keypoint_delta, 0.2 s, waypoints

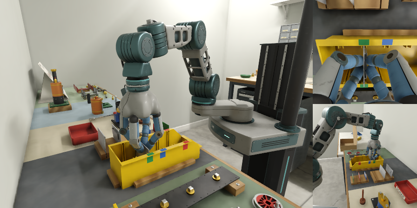R -43 249 447, 2 100 1, 97 -2 -24, 11, tips 0 -14 157, 16 0 156, 0 16 157, -14 0 156. Base. Camera 1188, 0 28 96, 100 1 0

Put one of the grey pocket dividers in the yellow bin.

R501508500510500497490500502t500509495i486500493m502486493r513500493 B500500500
